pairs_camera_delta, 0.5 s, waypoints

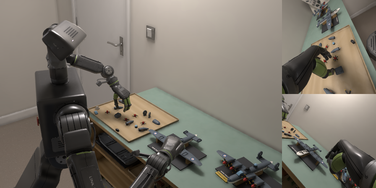R 134 237 1333, 28 42 86, 36 -88 31, 0, tips 21 44 80, 18 47 124, 6 44 74, -10 40 66, -22 38 59. L -112 80 1834, -1 88 47, -85 -26 46, 39, tips 15 -20 124, 24 -73 125, 6 -74 125, -10 -40 66, -22 -39 59. Base. Camera 969, 1 -89 -45

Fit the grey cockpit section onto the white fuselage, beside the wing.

R: position x=+0 y=+0 z=+0 rotation rx=-0.1 ry=+0.5 rz=-0.1 thumb thumb_x=+0 thumb_y=+0 thumb_z=+0 index index_x=+0 index_y=+1 index_z=+1 middle middle_x=+0 middle_y=+0 middle_z=+1 ring ring_x=+0 ring_y=+0 ring_z=+0 little little_x=+0 little_y=+0 little_z=+0 | L: position x=-23 y=+16 z=+23 rotation rx=-1.1 ry=+4.5 rz=+2.3 thumb thumb_x=+0 thumb_y=+1 thumb_z=+0 index index_x=+0 index_y=+0 index_z=+0 middle middle_x=+0 middle_y=+0 middle_z=+0 ring ring_x=+0 ring_y=+0 ring_z=+0 little little_x=+1 little_y=-1 little_z=-1 | base forward=+0 left=+0 turn_left=+0.0
